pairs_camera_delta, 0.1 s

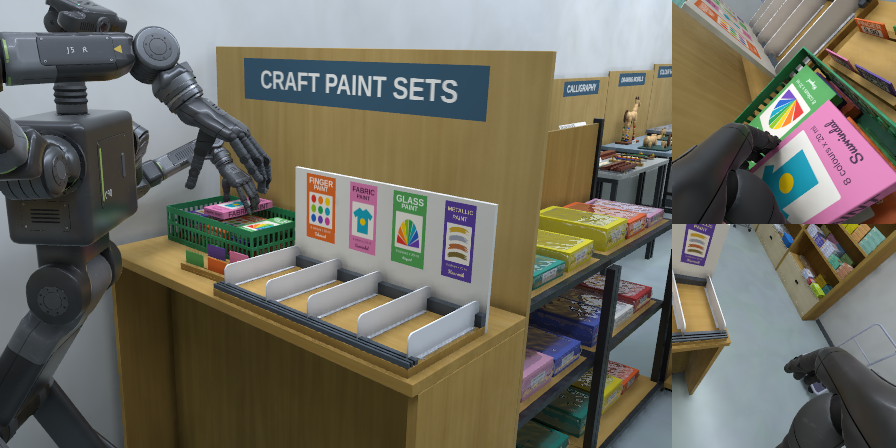R -174 -66 1023, -2 97 26, 100 3 -4, 96, tips 15 -12 123, 21 106 124, 4 106 125, -13 107 122, -28 104 102. L -310 -55 2032, 9 93 36, -74 -18 65, 96, tips 15 12 123, 21 -105 124, 4 -101 125, -13 -100 122, -28 -97 106. Base. Camera 613, 2 -97 -26

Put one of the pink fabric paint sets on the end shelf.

R: position x=+0 y=+1 z=+0 rotation rx=+0.1 ry=+0.0 rz=+0.0 | L: position x=+7 y=-13 z=-40 rotation rx=-0.5 ry=-1.1 rz=-0.4 grip=-12 thumb thumb_x=+0 thumb_y=-23 thumb_z=+5 index index_x=-1 index_y=+14 index_z=+3 middle middle_x=+0 middle_y=+3 middle_z=+0 ring ring_x=+0 ring_y=+2 ring_z=+0 little little_x=+0 little_y=+0 little_z=+0 | base forward=+0 left=+0 turn_left=+0.0
